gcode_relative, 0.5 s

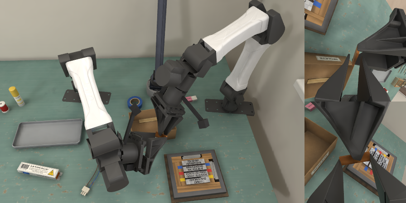R 320 21 139, -42 75 -51, 57 66 50, 49. L 309 36 149, 36 -42 -83, 39 -74 55, 20. Camera 735 34 795, -65 -5 -76, -9 100 1

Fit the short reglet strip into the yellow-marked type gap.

T1 G91 G1 X0.0 Y0.0 Z0.0 A0.0 B0.0 C0.0 S39.4
T2 G91 G1 X-0.3 Y1.9 Z-1.1 A0.4 B0.3 C0.0 S19.8
